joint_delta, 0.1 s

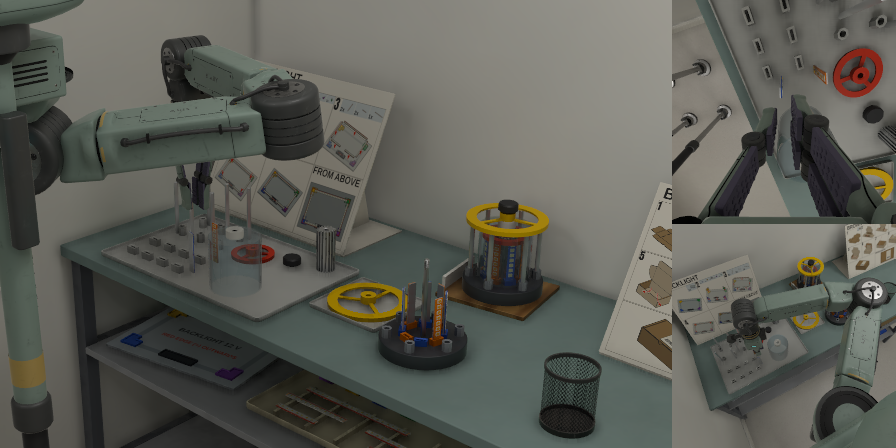R joints 52 97 -84 128 -81 91 3, 590 79 145, 0 -1 -100, 96 -28 1, 13. Torso joints 588. Camera -604 -1301 827, 70 61 -37, 67 -75 2

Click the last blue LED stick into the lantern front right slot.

R489500499500499496513500
